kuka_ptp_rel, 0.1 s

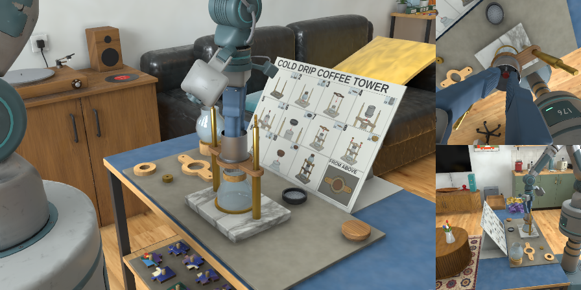R joints -11 26 115 2 41 -126, 496 95 203, -4 2 -100, -71 -71 1, 16. Torso joints 202. Base. Camera 44 -644 542, 45 80 -39, 86 -50 -4

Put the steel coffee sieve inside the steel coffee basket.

PTP_REL {A1 0.05, A2 -0.12, A3 -0.05, A4 -0.01, A5 0.17, A6 -0.04}
